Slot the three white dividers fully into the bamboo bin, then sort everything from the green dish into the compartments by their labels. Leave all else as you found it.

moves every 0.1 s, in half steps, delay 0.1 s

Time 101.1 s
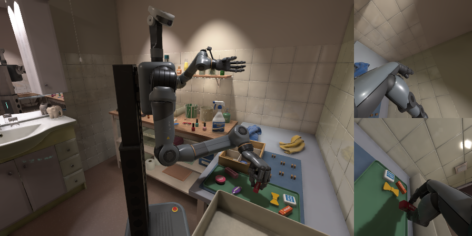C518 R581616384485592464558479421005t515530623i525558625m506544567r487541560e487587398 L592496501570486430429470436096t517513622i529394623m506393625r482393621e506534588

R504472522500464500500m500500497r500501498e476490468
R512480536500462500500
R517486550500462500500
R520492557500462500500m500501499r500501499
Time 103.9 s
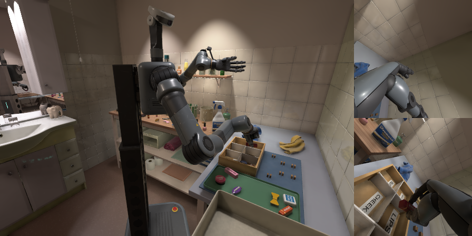C518 R609610461540592502549477584006t517530623i525559625m506545563r486543556e519567373 L592496501570486430429470436096t517513622i529394623m506393625r482393621e506534588

R502510506501480502500
R500506500500488500500
R500504500500494500500
R500502500
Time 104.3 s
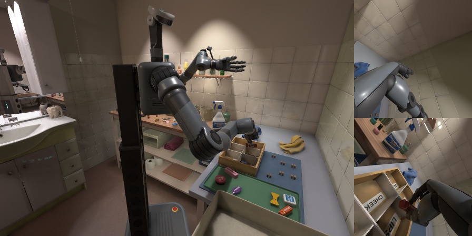C518 R610611461539592507540477589006t517530623i525559625m506545563r486543556e523563371 L592496501570486430429470436096t517513622i529394623m506393625r482393621e506534588

hold
hold
hold
R498520501
R500542503500502500500
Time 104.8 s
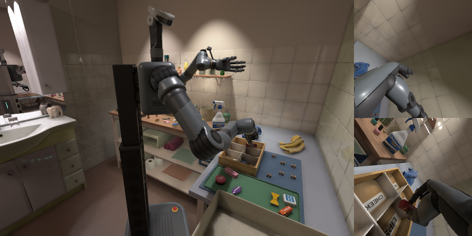C518 R610613461539592507540477589006t517530623i525559625m506545563r486543556e523563371 L592496501570486430429470436096t517513622i529394623m506393625r482393621e506534588

R500556503
R501556502
R500550500
R500540500
